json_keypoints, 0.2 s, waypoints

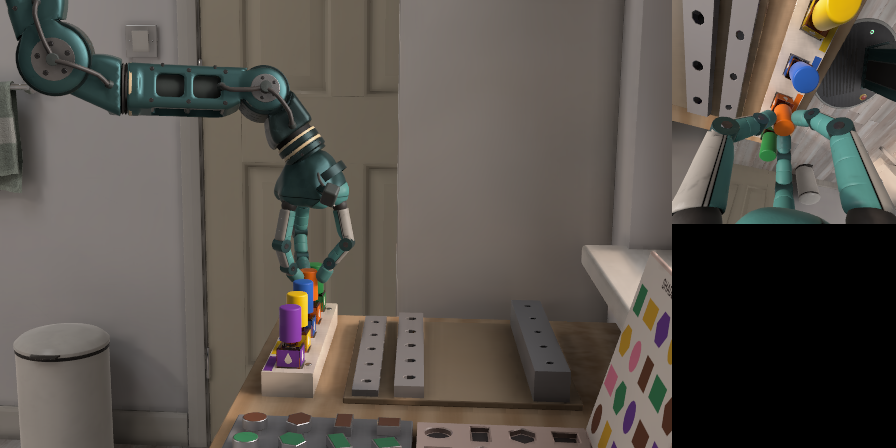R 437 -151 101, -3 3 -100, -73 68 4, 23, tips 0 -19 153, 17 10 152, -18 10 153. Base. Camera -171 -1321 422, 48 86 -19, 87 -49 0
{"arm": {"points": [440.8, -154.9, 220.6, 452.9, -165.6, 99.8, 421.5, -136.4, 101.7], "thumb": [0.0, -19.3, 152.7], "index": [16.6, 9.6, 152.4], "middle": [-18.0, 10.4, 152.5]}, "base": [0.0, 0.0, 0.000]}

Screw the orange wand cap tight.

{"arm": {"points": [439.8, -155.2, 220.6, 442.4, -162.3, 100.2, 432.3, -139.7, 101.2], "thumb": [0.0, 4.7, 139.7], "index": [-8.4, -5.4, 134.4], "middle": [10.0, -5.6, 133.5]}}
